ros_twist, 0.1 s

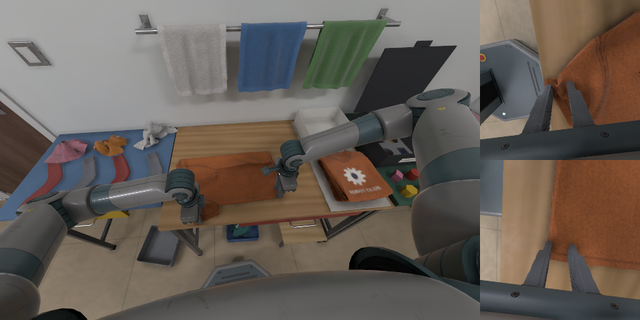R 440 -234 18, 1 0 -100, 100 -4 1, 29. L 386 108 19, 0 0 -100, 100 -5 0, 26. Base. Camera 129 -13 685, 60 -10 -79, -17 -99 0

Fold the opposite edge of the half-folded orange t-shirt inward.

right_twist: {linear: {x: 0.000, y: 0.000, z: -0.011}, angular: {x: 0.00, y: 0.00, z: 0.00}}
right_gripper: {position: 0.026}
left_twist: {linear: {x: 0.000, y: -0.002, z: -0.009}, angular: {x: 0.00, y: 0.00, z: 0.00}}
left_gripper: {position: 0.026}
cmd_vel: {linear: {x: 0.000, y: 0.000}, angular: {z: 0.00}}
